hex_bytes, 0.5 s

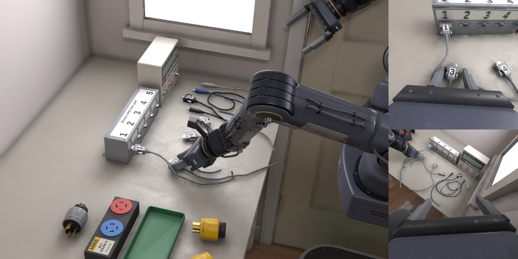R 343 800 1551, -76 65 -7, -34 -30 89, 110. L -17 1040 1225, -66 69 31, 42 0 91, 44. Camera 1058, 2 60 80, 100 -3 0

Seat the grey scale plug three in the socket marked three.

7FF80080080080080000081F7FF81D8037F87FCD81
